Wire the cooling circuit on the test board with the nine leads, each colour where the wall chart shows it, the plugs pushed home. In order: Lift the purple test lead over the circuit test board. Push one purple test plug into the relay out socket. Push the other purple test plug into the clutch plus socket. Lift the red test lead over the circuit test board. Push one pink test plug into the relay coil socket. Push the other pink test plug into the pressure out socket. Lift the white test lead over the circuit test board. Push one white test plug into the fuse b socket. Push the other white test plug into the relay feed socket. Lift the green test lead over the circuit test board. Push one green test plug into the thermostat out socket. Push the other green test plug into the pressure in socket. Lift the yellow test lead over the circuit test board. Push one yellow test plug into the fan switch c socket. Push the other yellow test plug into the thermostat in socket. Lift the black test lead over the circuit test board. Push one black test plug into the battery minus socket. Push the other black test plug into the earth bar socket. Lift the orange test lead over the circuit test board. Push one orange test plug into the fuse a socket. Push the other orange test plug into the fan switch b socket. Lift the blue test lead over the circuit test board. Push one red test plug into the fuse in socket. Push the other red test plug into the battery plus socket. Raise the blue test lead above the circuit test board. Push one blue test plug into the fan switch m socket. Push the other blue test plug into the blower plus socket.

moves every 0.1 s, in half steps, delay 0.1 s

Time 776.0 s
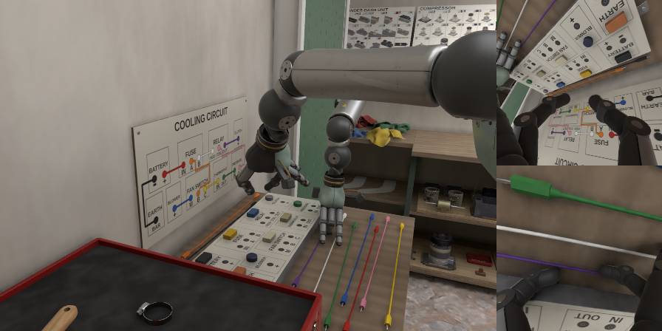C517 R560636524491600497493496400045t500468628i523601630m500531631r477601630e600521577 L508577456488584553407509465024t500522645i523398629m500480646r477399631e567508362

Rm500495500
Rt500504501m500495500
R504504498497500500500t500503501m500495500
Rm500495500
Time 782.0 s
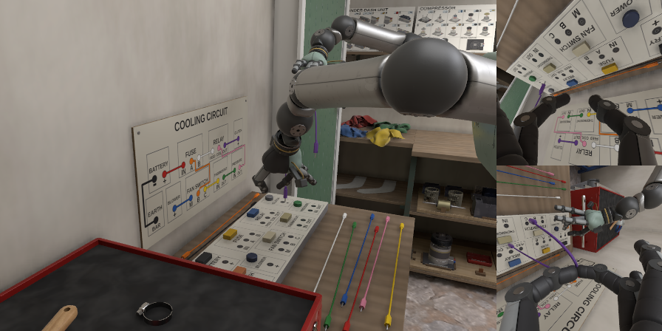C517 R539530532468555423482417447000t500489630i523578645m500503633r477578645e640503604 L518586484486584553408508462024t500522645i523398629m500480646r477399631e556510379

R458460524477506504500 L534528587500496500500
R474474514486504503500 L534528587
L534528587503498500500e481512584
L528528584503496500500e486514585
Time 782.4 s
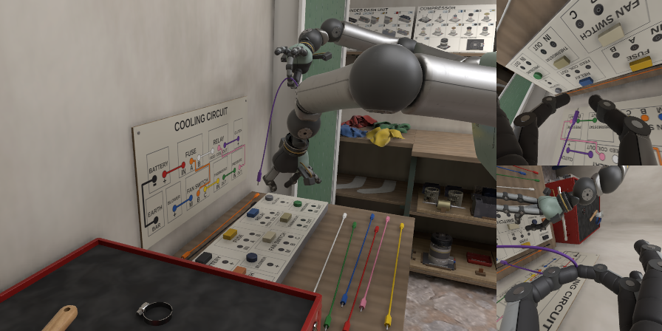C517 R529521538463542417483409462000t500489630i523578645m500503633r477578645e636506603 L524593503485584552409509459024t500522645i523398629m500480646r477399631e550512396

L522532584
L511534576
L496534565
L487530548
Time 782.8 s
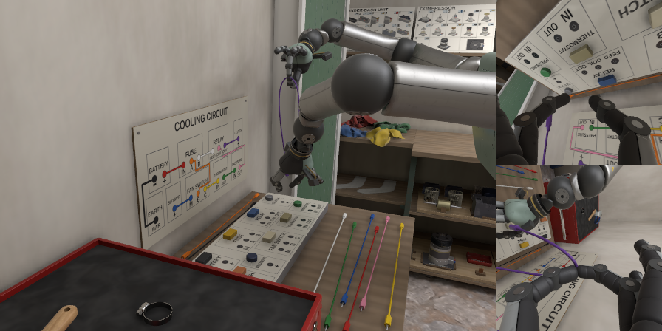C517 R529521538463541417483409462000t500489630i523578645m500503633r477578645e637507603 L529600522484584552410509458024t500522645i523398629m500480646r477399631e548517414

L487526534
L491514519501498501500
hold
hold
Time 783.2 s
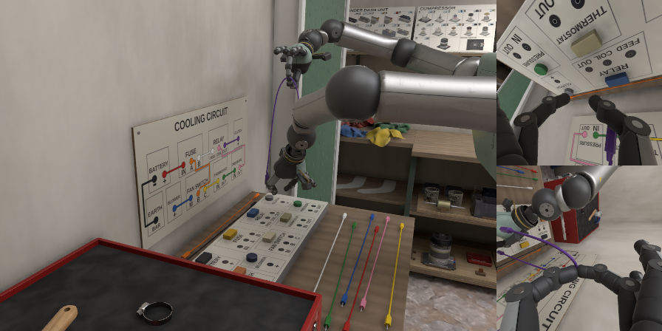C517 R529521538463541417483409462000t500489630i523578645m500503633r477578645e636507603 L526606531483584552410509457024t500522645i523398629m500480646r477399631e548521423

hold
hold
hold
R500498494 L500498494
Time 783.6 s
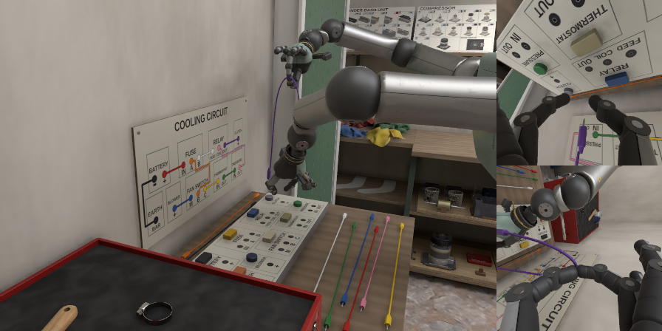C517 R529521538463541417483409462000t500489630i523578645m500503633r477578645e637507603 L526606531483583552410509457024t500522645i523398629m500480646r477399631e548521423

hold
hold
hold
hold
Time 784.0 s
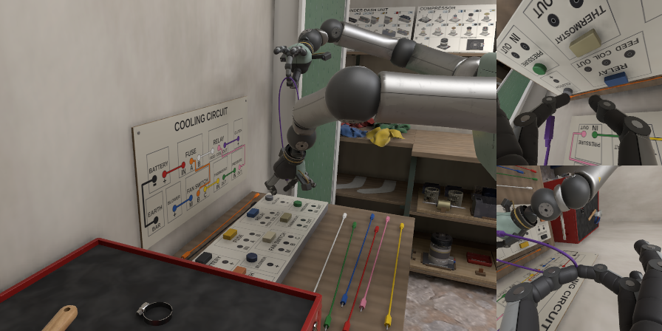C517 R529521538463541417483409462000t500489630i523578645m500503633r477578645e636507603 L525606530483583553410509457024t500522645i523398629m500480646r477399631e548521423

R503498497
hold
hold
hold
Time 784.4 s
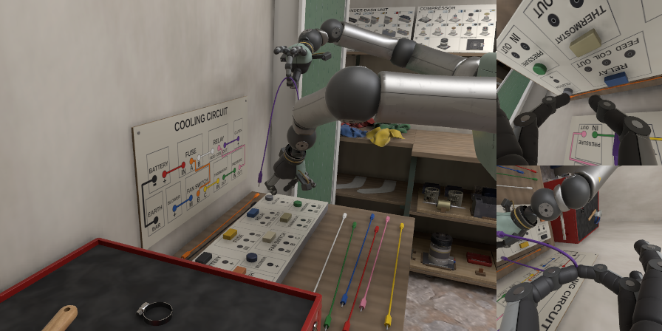C517 R529521538463541417483409462000t500489630i523578645m500503633r477578645e636507603 L525606530483583552410509457024t500522645i523398629m500480646r477399631e548521423

hold
hold
hold
hold
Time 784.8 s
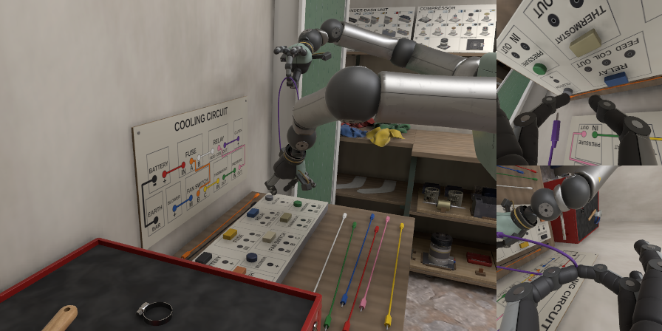C517 R529521538463541417483409462000t500489630i523578645m500503633r477578645e636507603 L525606530483583552410509457024t500522645i523398629m500480646r477399631e548521423

hold
hold
hold
hold
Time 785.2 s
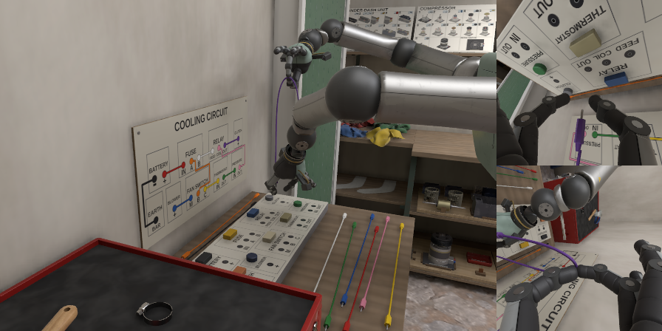C517 R529521538463541417483409462000t500489630i523578645m500503633r477578645e636507603 L525606530483583552410509457024t500522645i523398629m500480646r477399631e548521423

hold
hold
hold
hold
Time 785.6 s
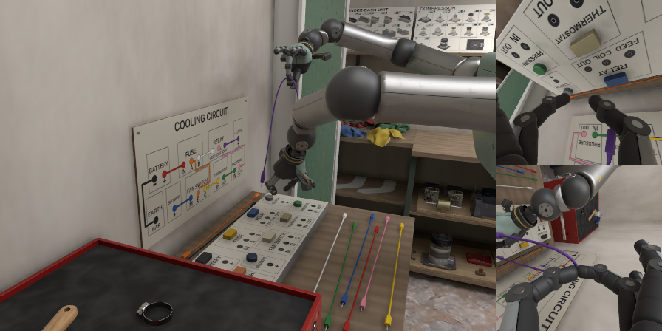C517 R529521538463541417483409462000t500489630i523578645m500503633r477578645e636507603 L525606530483583552410509457024t500522645i523398629m500480646r477399631e548521423

hold
hold
hold
hold
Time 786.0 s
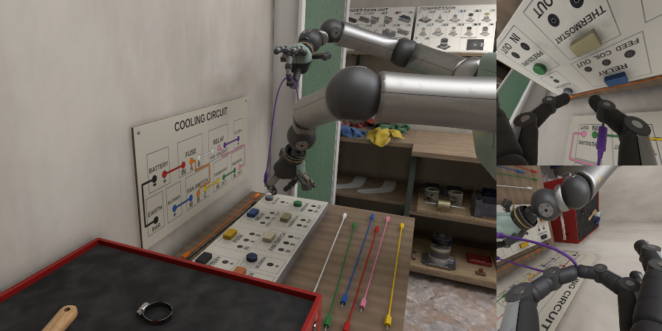C517 R529521538463541417483409462000t500489630i523578645m500503633r477578645e636507603 L525606530483583552410509457024t500522645i523398629m500480646r477399631e548521423

hold
hold
hold
hold
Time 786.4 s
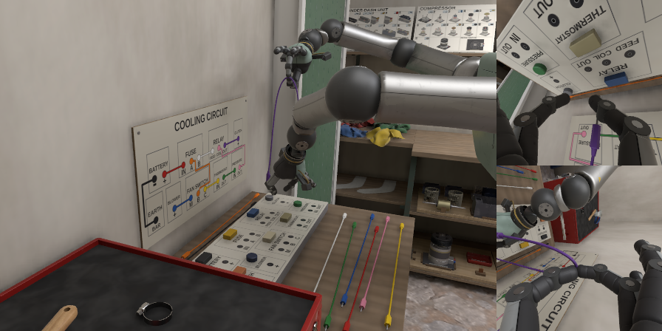C517 R529521538463541417483409462000t500489630i523578645m500503633r477578645e636507603 L525606530483583552410509457024t500522645i523398629m500480646r477399631e548521423

hold
hold
hold
hold
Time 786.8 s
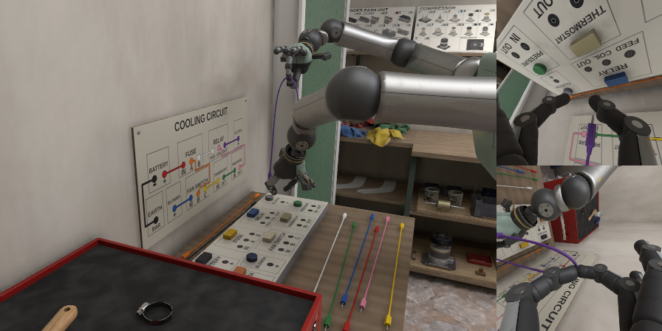C517 R529521538463541417483409462000t500489630i523578645m500503633r477578645e636507603 L525606530483583552410509457024t500522645i523398629m500480646r477399631e548521423

hold
hold
hold
hold
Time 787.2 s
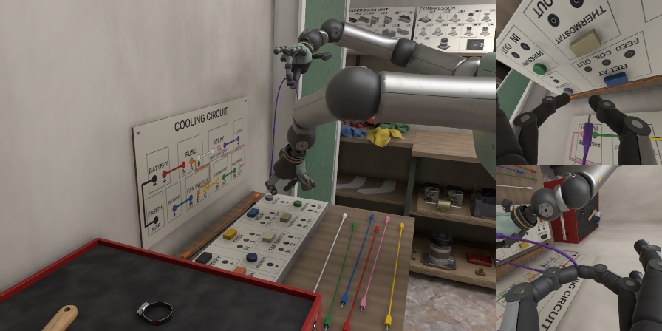C517 R529521538463541417483409462000t500489630i523578645m500503633r477578645e636507603 L525606530483583552410509457024t500522645i523398629m500480646r477399631e548521423

hold
hold
hold
hold
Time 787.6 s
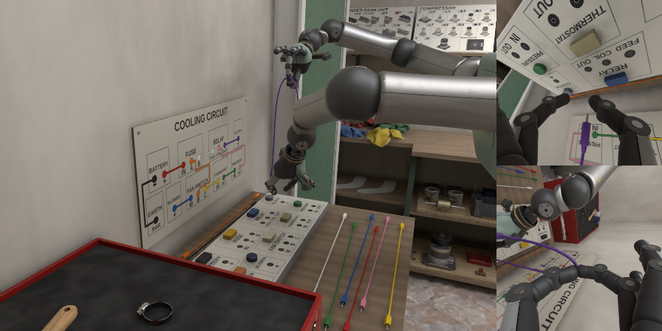C517 R529521538463541417483409462000t500489630i523578645m500503633r477578645e636507603 L525606530483583552410509457024t500522645i523398629m500480646r477399631e548521423

hold
hold
hold
hold
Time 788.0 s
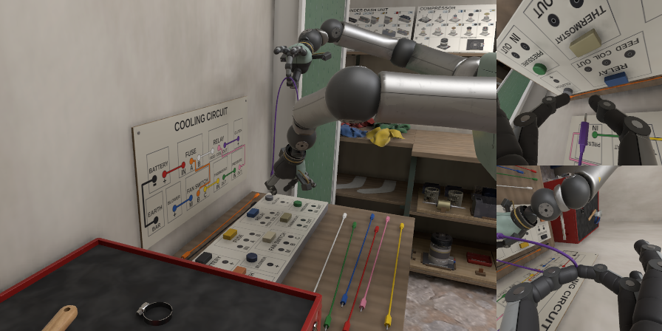C517 R529521538463541417483409462000t500489630i523578645m500503633r477578645e636507603 L525606530483583552410509457024t500522645i523398629m500480646r477399631e548521423

hold
hold
L490480499500512500500
L479462502500522500500
L475456509500524500500
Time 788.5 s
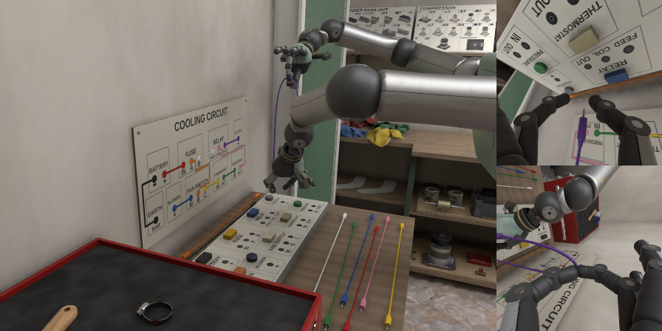C517 R529521538463541417483409462000t500489630i523578645m500503633r477578645e636507603 L524603531486583553408509462024t500522645i523398629m500480646r477399631e548520423

L479462516500520500500
L484472523
L492484523500504500500
L499492513
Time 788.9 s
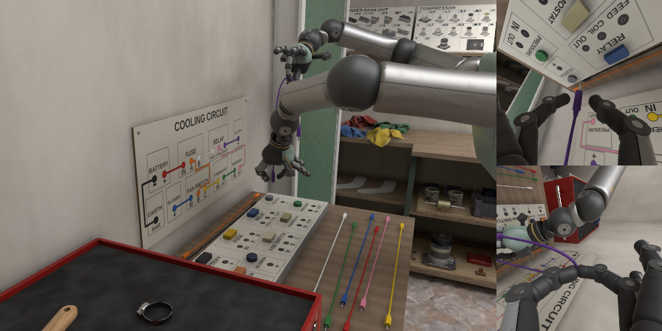C517 R529521538463541417483409462000t500489630i523578645m500503633r477578645e636507603 L520597535493584554404509473024t500522645i523398629m500480646r477399631e549516426

hold
hold
hold
hold
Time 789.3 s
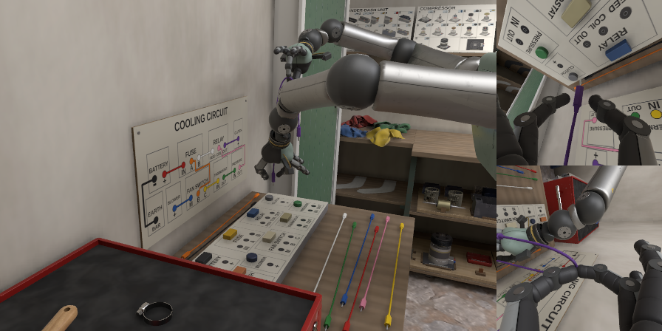C517 R529521537463541417483409462000t500489630i523578645m500503633r477578645e636507603 L519596536493584554404509474024t500522645i523398629m500480646r477399631e549516429

L501498499500508500500t500497500m500503500
L504498498500516500500t500495500m500505500
L504498498500512500500
Lt500495500m500505500
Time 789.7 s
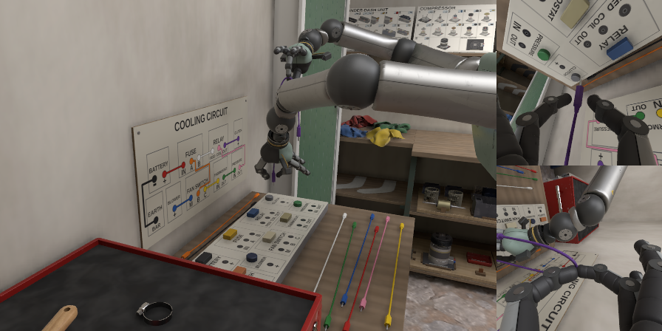C517 R529521538463541417483409462000t500489630i523578645m500503633r477578645e636507603 L520596536497584555402509481018t500519645i523398629m500483646r477399631e550516429

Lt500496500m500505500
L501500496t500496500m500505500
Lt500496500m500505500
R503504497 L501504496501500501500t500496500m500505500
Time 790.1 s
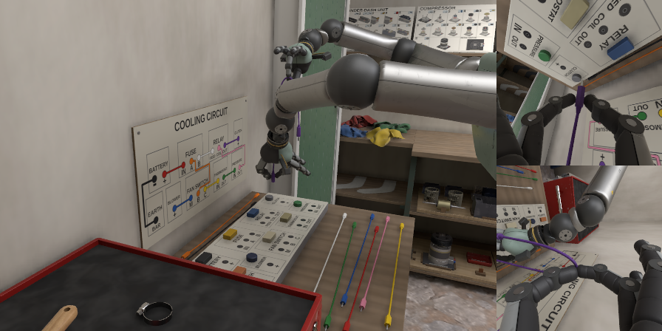C517 R529521538463541417483409462000t500489630i523578645m500503633r477578645e636507603 L520596536497584555402509481009t500515645i523398629m500488647r477399631e550516429

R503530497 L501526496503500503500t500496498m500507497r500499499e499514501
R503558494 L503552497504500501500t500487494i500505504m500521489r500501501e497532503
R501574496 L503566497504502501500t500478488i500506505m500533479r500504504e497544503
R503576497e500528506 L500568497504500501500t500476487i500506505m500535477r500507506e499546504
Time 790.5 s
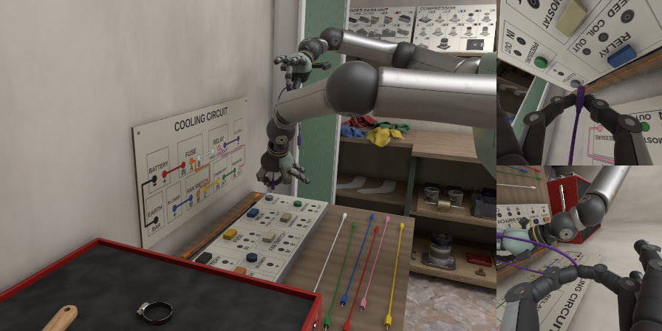C517 R529530537463541417483409462000t500489630i523578645m500503633r477578645e637510604 L520604536497583556402508482005t500513644i523400631m500491646r477400632e549519429

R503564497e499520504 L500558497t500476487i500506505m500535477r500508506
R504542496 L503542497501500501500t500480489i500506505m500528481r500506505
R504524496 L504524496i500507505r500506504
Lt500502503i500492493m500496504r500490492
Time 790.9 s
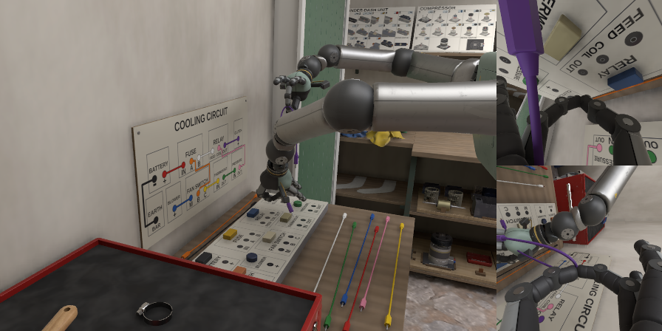C517 R529543537463541417483409462000t500489630i523578645m500503633r477578645e637515605 L520616536496582557402508482000t500508642i523407637m500497643r477408638e549527430

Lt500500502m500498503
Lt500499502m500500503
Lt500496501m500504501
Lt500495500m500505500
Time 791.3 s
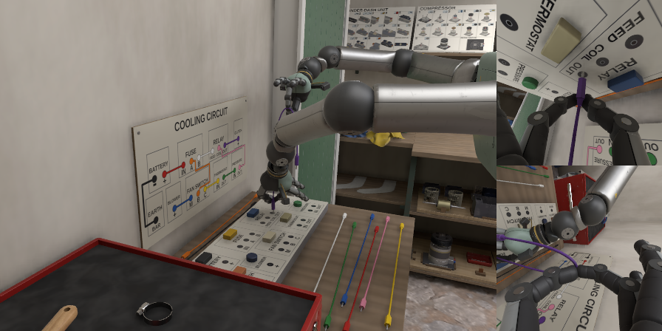C517 R529543537463541417483409462000t500489630i523578645m500503633r477578645e637515605 L520616536496582558402508482000t500510645i523399630m500494647r477398630e549528430

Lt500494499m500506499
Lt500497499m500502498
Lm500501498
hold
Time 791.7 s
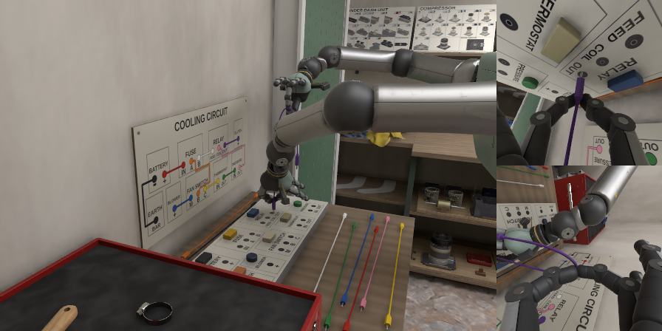C517 R529543537463541417483409462000t500489630i523578645m500503633r477578645e637515605 L520616536496582558402508482000t500508646i523398629m500494648r477398630e549528430

Lt500490495i500501501m500514493r500501500
Lt500493496m500512494
Lt500506499m500497498r500500499
Lt500520500i500499499m500481500r500498499
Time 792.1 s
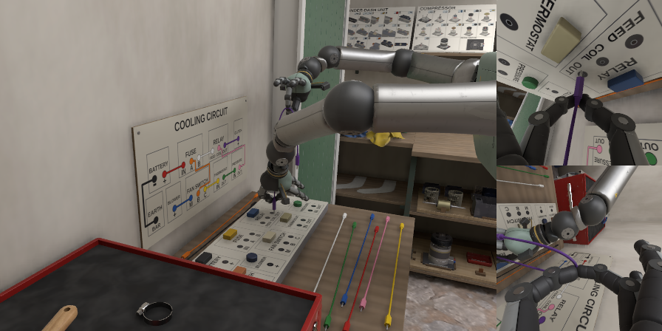C517 R529543537463541417483409462000t500489630i523578645m500503633r477578645e637515605 L520616536496582558402508482000t500507645i523399630m500495647r477399630e549528430

Lm500477500
Lt500519500
hold
hold
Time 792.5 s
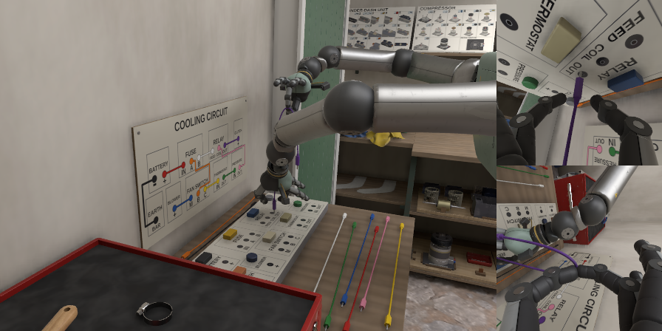C517 R529543537463541417483409462000t500489630i523578645m500503633r477578645e637515605 L520616536496582558402508482035t500526645i523398629m500474646r477397629e549528430

Lt500503500
hold
hold
hold
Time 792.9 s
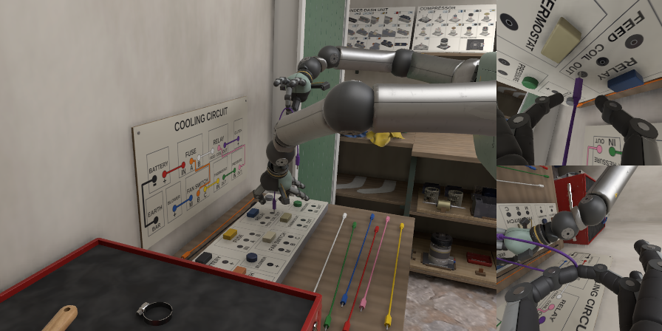C517 R529543537463541417483409462000t500489630i523578645m500503633r477578645e637515605 L520616536496582558402508482041t500530645i523397629m500471646r477397629e549528430

hold
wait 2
R501482499 L501484499
R501454499 L501456499
R501430496 L503434497
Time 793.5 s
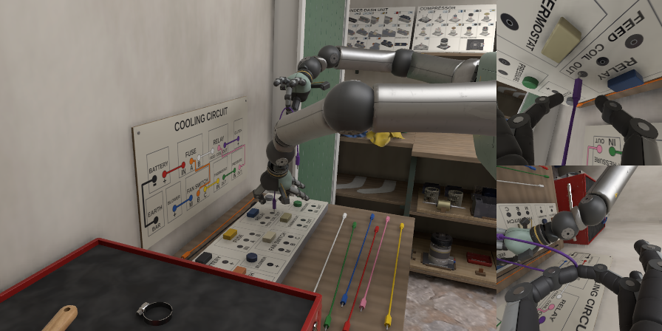C517 R529542537463541417483409462000t500489630i523578645m500503633r477578645e637515605 L520615536496582558402508482041t500530645i523397629m500471646r477397629e549527430

R501420496 L503428497496500499500
R501424496 L501432499494500497500
R501440499 L503444500
R501458499 L504472493496494499500
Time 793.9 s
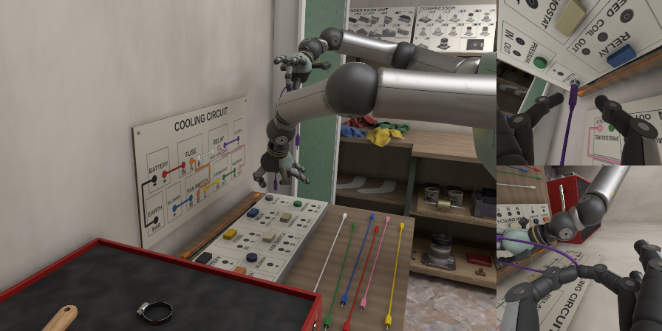C517 R529526537463541417483409462000t500489630i523578645m500503633r477578645e637509604 L520601536496583556402508482041t500530645i523397629m500471646r477397629e549519429

R501480496 L511508480499486499500
L517532470500478500500
L519540465500474500500
L516536468500476500500e497516480
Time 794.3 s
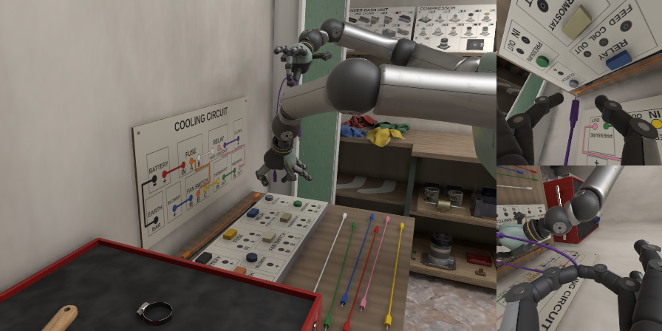C517 R529521537463541417483409462000t500489630i523578645m500503633r477578645e636507603 L522601533492584554404509472041t500530645i523397629m500471646r477398629e549519425

L515532473500478500500
L512520481500486500500
L507508490500494500500
L501500496
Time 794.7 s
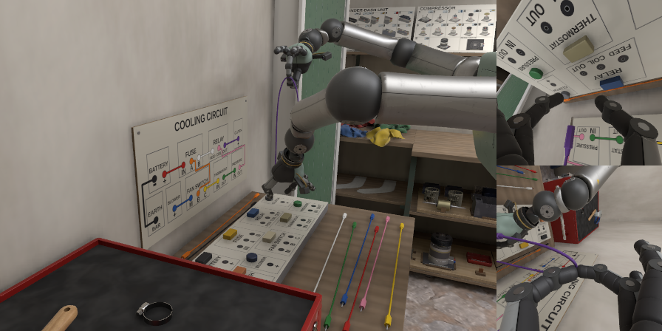C517 R529521537463541417483409462000t500489630i523578645m500503633r477578645e636507603 L524608528483584552410509457041t500530645i523397629m500471646r477398629e548522421

hold
hold
R503498497 L500488503500508500500t500497500m500503500
L497476509500516500500t500495500m500505500
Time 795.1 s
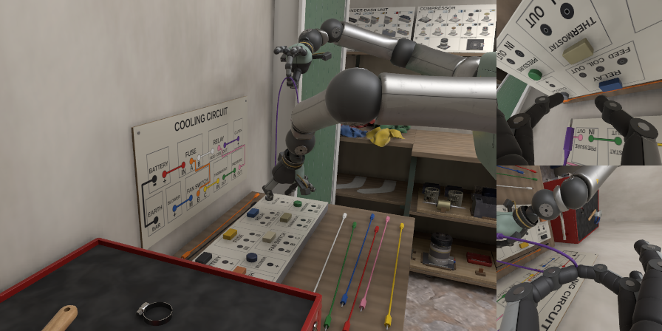C517 R529521537463541417483409462000t500489630i523578645m500503633r477578645e636507603 L524608527483584552410509458041t500530645i523397629m500471646r477398629e548522421

L495468511501520501500
L493466513500520500500t500495500m500505500
L493466516500520500500t500495500m500504500
L493466519500520500500t500498499m500503499
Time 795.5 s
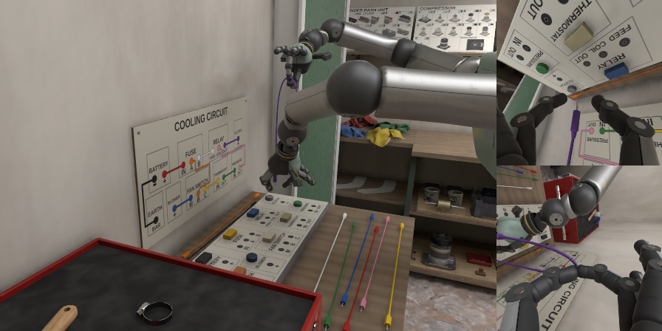C517 R529521537463541417483409462000t500489630i523578645m500503633r477578645e636507603 L523602531491584554405508471030t500525645i523397629m500477646r477398629e548519422

L494474521500514500500t500491498i500504503m500514496r500502502
L495482523500506500500t500498500i500500501m500502500r500500499
L498488520t500495499i500501501m500506499r500501501
L498490514t500502501i500498499m500495502r500499499
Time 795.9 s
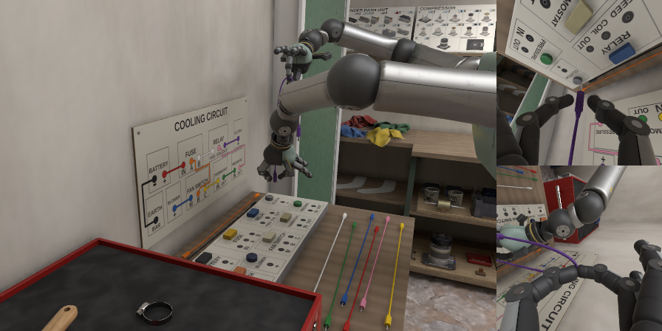C517 R529521538463541417483409462000t500489630i523578645m500503633r477578645e636507603 L521597536496584554402509480018t500520644i523399630m500484645r477399631e549516428

L500494506r500497497
Lr500498498
Lr500497498
Lr500497497
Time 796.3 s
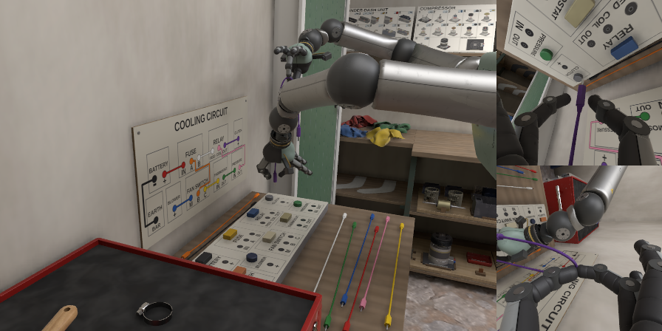C517 R529521537463541417483409462000t500489630i523578645m500503633r477578645e636507603 L521596538496584554403508479023t500521645i523397629m500481646r477400631e550516430

Lt500499500m500501500r500498498
L500498494t500496500m500504500
L500500492
Lt500496500m500504500
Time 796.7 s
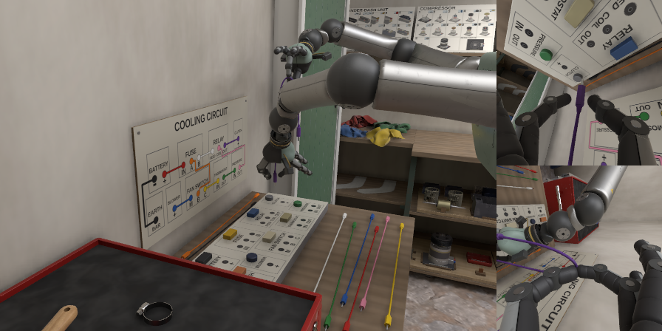C517 R529521538463541417483409462000t500489630i523578645m500503633r477578645e636507603 L521597537496584554403508479019t500520645i523397629m500483646r477397629e550516430

Lt500496500m500504500
Lt500496500m500504500
L500500497t500496500m500504500
Lt500496500m500504500
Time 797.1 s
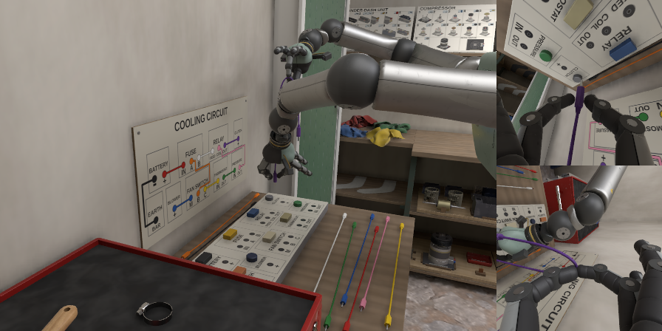C517 R529521537463541417483409462000t500489630i523578645m500503633r477578645e636507603 L521597537496584554403508479010t500515645i523397629m500487646r477397629e550516429

R501502496 L503504497503502500500t500496500m500505500
R498528493e499506501 L500526494t500496498m500507497r500501501
R497558492 L495550490501502501500t500487494i500503502m500521489r500505504
R496574493 L496564493501502501500t500479488i500506505m500533479r500506505
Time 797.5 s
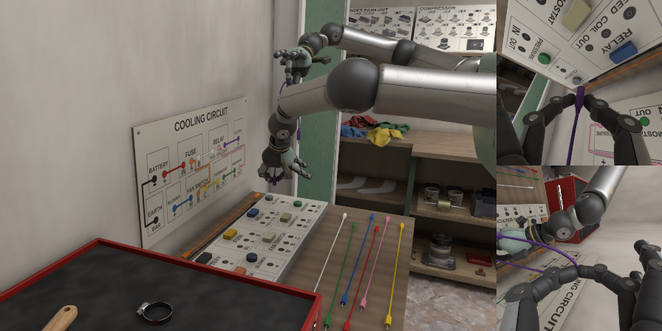C517 R529526537463541417483409462000t500489630i523578645m500503633r477578645e636507603 L521601536496583555402509480006t500513645i523398629m500489647r477398629e549518429

R497574494 L496564496501502501500t500477487i500506505m500534478r500506505e498536511
R501562496 L498558496t500481490i500506505m500526484r500506505
R504544496 L503542497t500481490i500506505m500526483r500506505
R503520497 L504522496501500501500t500504503i500494495m500494504r500493494
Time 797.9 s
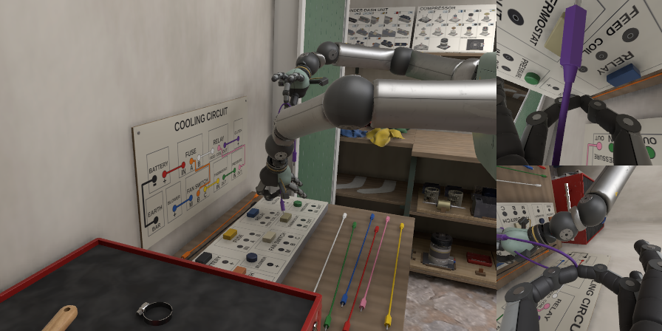C517 R528541536463541417483409462000t500489630i523578645m500503633r477578645e636513605 L519615536497583556402508482000t500508642i523405635m500497643r477405635e549525431

R503506497 Lt500501503i500492493m500498504
Lt500500502
Lt500496501m500502501r500497497
Lt500497499m500505498
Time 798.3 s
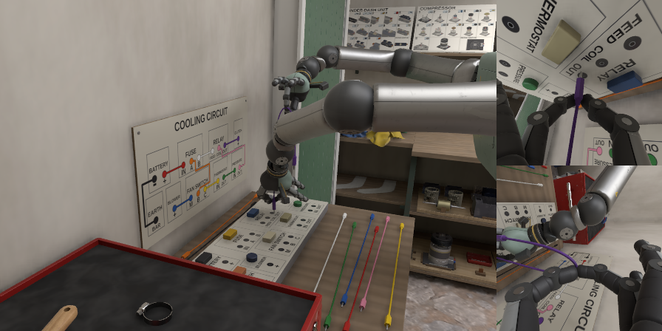C517 R528543536463541417483409462000t500489630i523578645m500503633r477578645e636515605 L520616536496583556402508482000t500510645i523401632m500494647r477398629e549528430

Lt500487494i500499499m500520490r500504503
Lt500488494i500506504m500518491r500506505
R501498496 Lt500495498i500510507m500507497r500506505
Lt500491496i500504503m500513493r500506505
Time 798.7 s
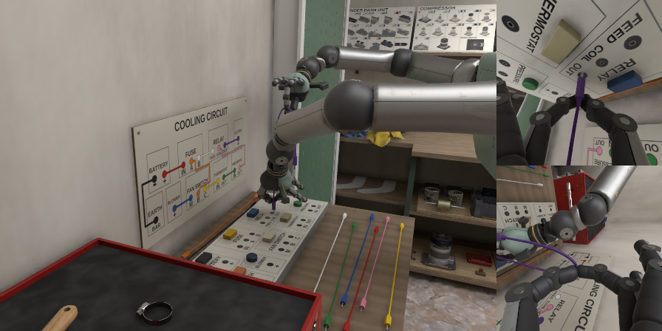C517 R528543537463541417483409462000t500489630i523578645m500503633r477578645e636515605 L520616536496583556402508482000t500508644i523406636m500497646r477402633e549528430

R503498497 Lt500482490m500526483r500506505
Lt500481489m500529481
L501498496t500491494m500516489r500500499
L503498494t500506499i500490492m500496498r500493494
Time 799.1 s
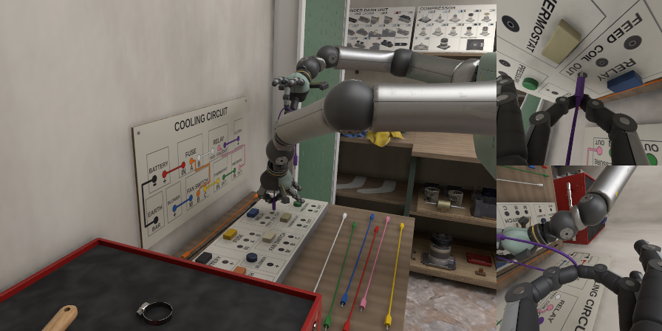C517 R528543536463541417483409462000t500489630i523578645m500503633r477578645e636515605 L520616536496583556402508482000t500507644i523411640m500497646r477408637e549528430

Lt500514501i500491493m500484501r500490492
L501496490
L502490474i500494495
L503484462
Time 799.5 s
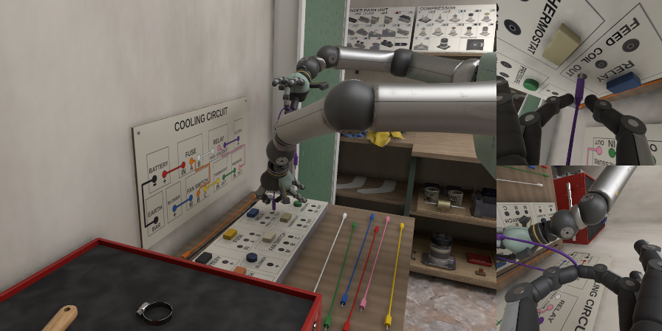C517 R528543537463541417483409462000t500489630i523578645m500503633r477578645e636515605 L520616534496583556402508482017t500518645i523405636m500483646r477399630e549527429

L504484460r500499499
L503488467
L502494480t500501500
hold
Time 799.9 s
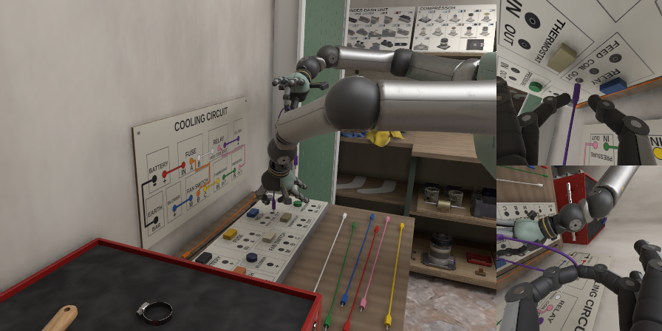C517 R528543536463541417483409462000t500489630i523578645m500503633r477578645e636515605 L520613527496583556402508482023t500521645i523404635m500481647r477398629e548525422

L501498499
hold
hold
hold
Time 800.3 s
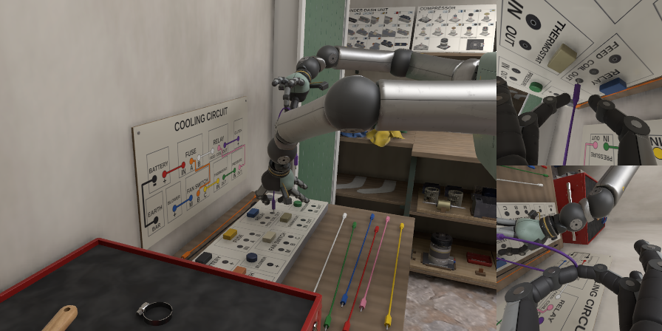C517 R528543537463541417483409462000t500489630i523578645m500503633r477578645e636515605 L520613527496583556402508482023t500522645i523404635m500481647r477398629e548525421

hold
L501498496
L503498494
L503498494
L503498491
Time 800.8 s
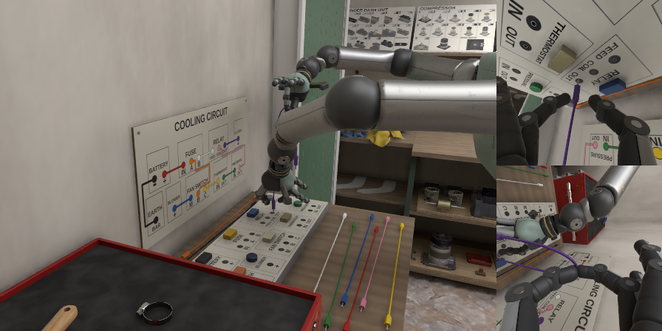C517 R528543536463541417483409462000t500489630i523578645m500503633r477578645e636515605 L520613527496583556402508482023t500522645i523404635m500481647r477398629e548525421

L504492476i500496497
L506486462500498500500
L517488464500488500500i500496497
L528496479499476499500i500496496
